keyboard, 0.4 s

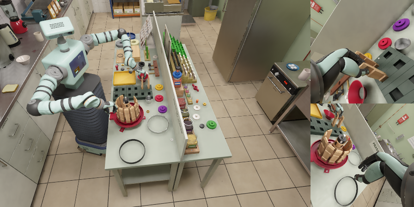R -278 878 726, 1 100 0, 86 -1 51, 19, tips 12 24 104, 17 55 105, 3 55 105. L -117 1059 1280, 0 100 0, -99 1 -10, 6, tips 12 -30 105, 18 -49 106, 3 -50 105. Base. Camera 1221, 0 74 67, 100 0 0

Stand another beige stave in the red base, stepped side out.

L> r23 x6 thumb 0 -3 -1 index 0 2 -2 middle 0 2 -1
